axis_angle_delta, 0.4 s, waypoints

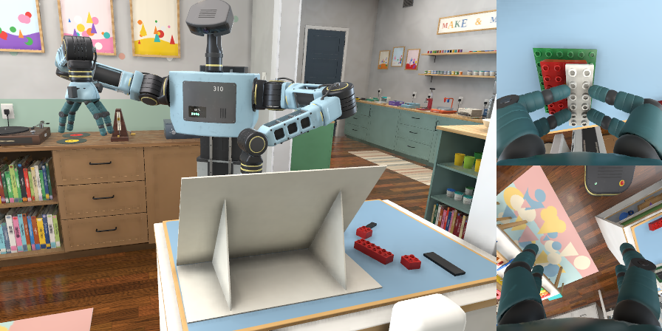R 425 -279 274, 0 0 -100, 0 100 0, 112, tips 19 -66 131, 19 66 131, -19 66 131, -19 -66 131. L 429 210 48, 0 0 -100, 26 -97 0, 20, tips 19 18 108, 19 -18 108, -19 -18 108, -19 18 108. Base. Camera 1323 351 460, -95 -16 -27, -17 98 3

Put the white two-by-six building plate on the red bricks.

right position: 0.1 -0.1 0.0
left position: -0.3 0.6 -0.6; rotation: 0.48 0.67 -0.57 0.7; gripper: 0.5; thumb: 0.0 -0.3 -0.1; index: 0.0 0.5 -0.3; middle: 0.0 0.5 -0.3; ring: 0.0 -0.4 -0.2
base: 0.0 0.0 0.0
